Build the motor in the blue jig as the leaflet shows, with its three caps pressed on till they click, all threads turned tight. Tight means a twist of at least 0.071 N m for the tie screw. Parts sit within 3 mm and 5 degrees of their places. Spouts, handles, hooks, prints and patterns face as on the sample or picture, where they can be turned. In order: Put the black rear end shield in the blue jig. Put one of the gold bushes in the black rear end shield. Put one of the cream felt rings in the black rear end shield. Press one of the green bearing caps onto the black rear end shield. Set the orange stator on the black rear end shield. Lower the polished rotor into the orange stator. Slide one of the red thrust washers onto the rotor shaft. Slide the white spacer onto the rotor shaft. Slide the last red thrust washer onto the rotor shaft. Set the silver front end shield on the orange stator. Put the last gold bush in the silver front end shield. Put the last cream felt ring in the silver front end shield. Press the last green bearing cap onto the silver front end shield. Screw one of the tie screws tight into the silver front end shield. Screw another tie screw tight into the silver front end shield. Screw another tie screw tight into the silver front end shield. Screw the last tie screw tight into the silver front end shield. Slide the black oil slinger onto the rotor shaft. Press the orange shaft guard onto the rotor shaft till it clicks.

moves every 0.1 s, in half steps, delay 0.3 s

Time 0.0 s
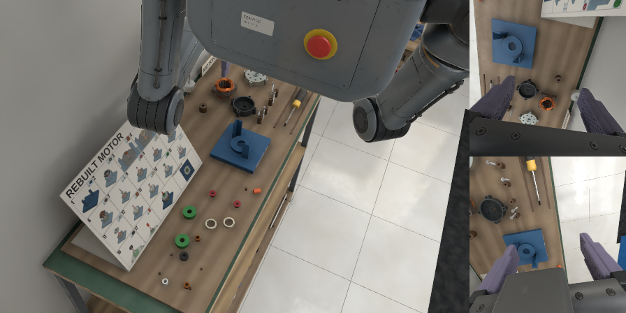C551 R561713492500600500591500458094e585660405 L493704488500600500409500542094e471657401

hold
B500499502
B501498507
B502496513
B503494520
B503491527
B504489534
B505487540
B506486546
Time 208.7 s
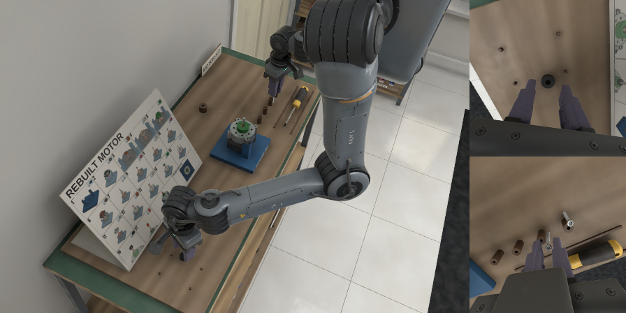C551 R550760528500600500566500575010e627682487 L483764377500600500435500576036e568685386

R500500500500500500497
hold
hold
R500478500
R500456500
R498444498500496500500
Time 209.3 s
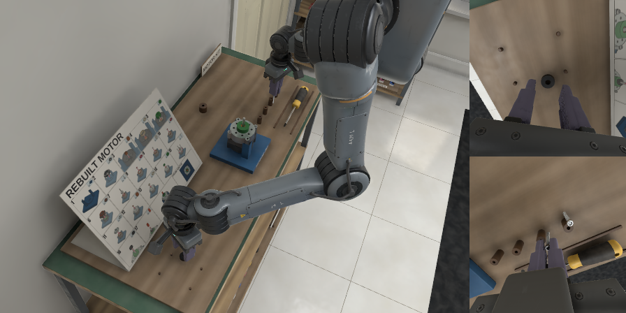C551 R550760528500600500566500575008e627682487 L483764377500600500435500576036e568685386

R496444491500488500500
R490458471500466500500
R480478451500444498500
R474492433500424498500
R470498426498414500500
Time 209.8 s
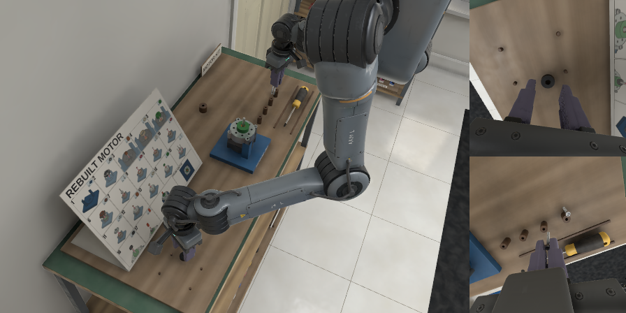C551 R549748527500600500560500580008e630681489 L483764377500600500435500576036e568685386

R477502439498430500500
R484504460500454500500
R492502472500466502500
R497498469498468502500
R495486448498448500500
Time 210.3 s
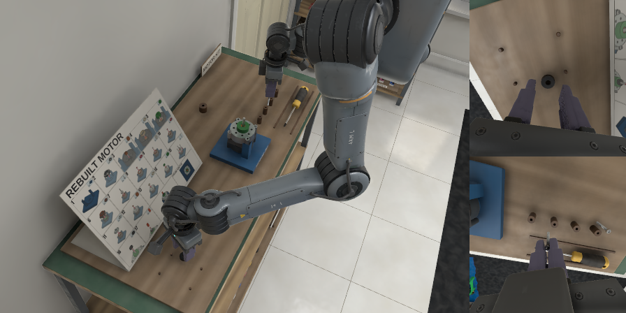C551 R543746510501600501499499600008e632681498 L483764377500600500435500576036e568685386

R492472424500424500500
R491464412500410500500
R493460404498400500500
R492460400498398500500
R491462404500402500500
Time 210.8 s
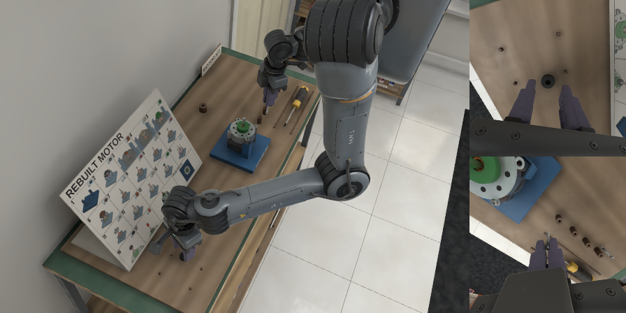C551 R541742495500600501449499586008e631682502 L483764377500600500435500576036e568685386

R485470421500416500500
R475478437498428500500
R456488451498436500500
R439494462500440500500
R441498472500450500500
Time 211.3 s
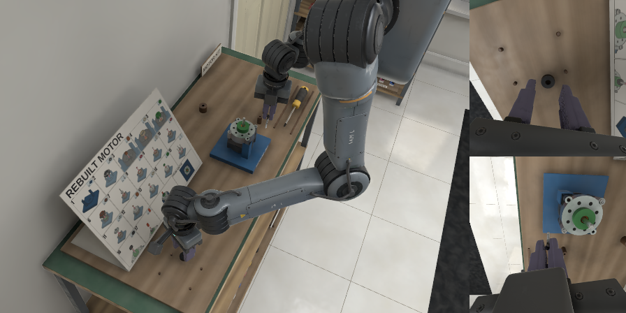C551 R538733471500600501401500514008e623685500 L483764377500600500435500576036e568685386

R455502480500462500500
R477510491500480500500
R492516498
R500514502
hold
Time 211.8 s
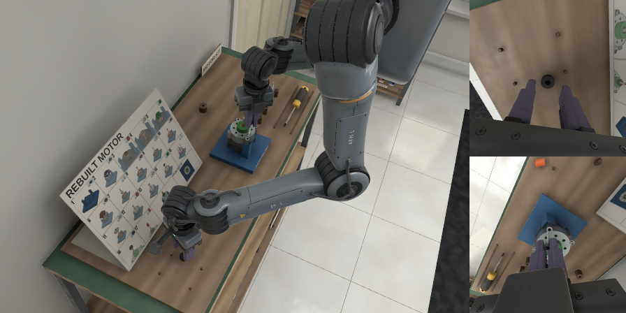C551 R525732463500600501405500468008e607686491 L483764377500600500435500576036e568685386

hold
hold
R502506500500500498500
R502514500501500496500
R500520500501500496500
R500522500
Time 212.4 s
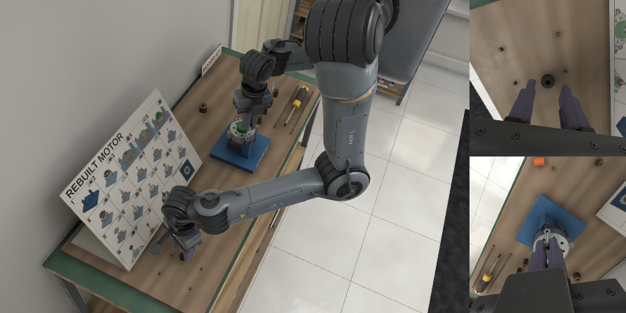C551 R524734463500600500405500468008e606686492 L483764377500600500435500576036e568685386

R500524500
R500522500
R500518500
R500512500
hold
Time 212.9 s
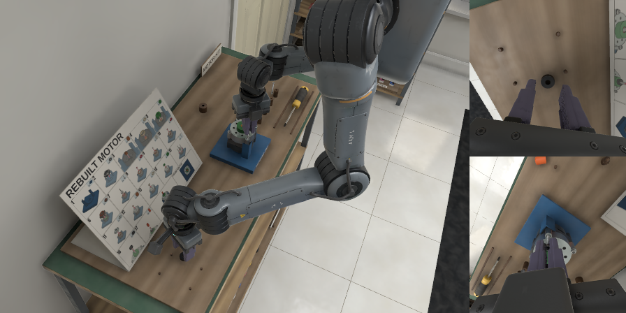C551 R524739463502600501405502468008e604687494 L483764377500600500435500576036e568685386

R500502500
hold
hold
hold
hold
R502500498
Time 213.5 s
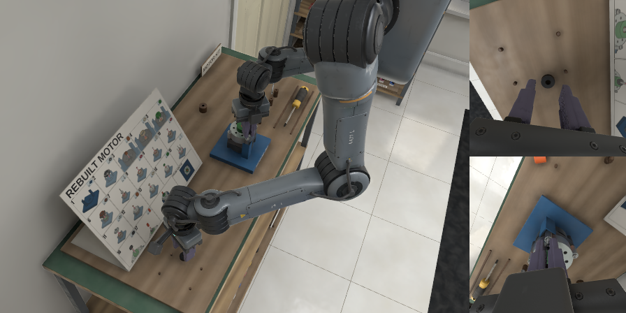C551 R524742463502600501405502468008e604687496 L483764377500600500435500576036e568685386

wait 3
R500504500500500502500
R500508500499492504500
R500510500497454503500
R500510498498412502500
R500510498500392500500
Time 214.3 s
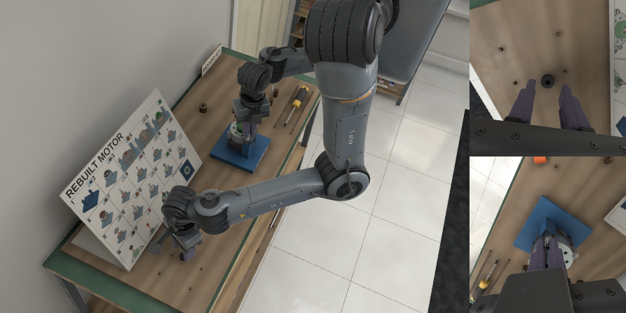C551 R525742463501600501405502468008e604687497 L483764377500600500435500576036e568685386

R500510498500388500500
R500510498500388500500
R500508498500390500500
R500506498498390500500e486500499
R500506498498388500500e497500505
